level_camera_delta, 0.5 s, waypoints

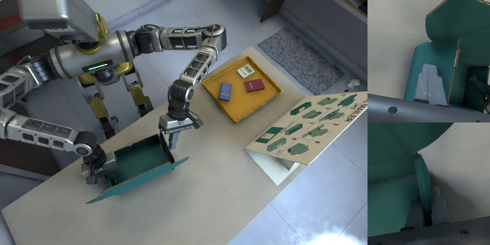R -229 815 90, 21 86 -46, -91 0 -42, 9. L -7 729 209, -13 77 -62, -81 -45 -38, 0. Base. Camera 854, 4 92 38, 100 -5 0

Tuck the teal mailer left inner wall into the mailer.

R500501500500499500495 L500498491504503501501
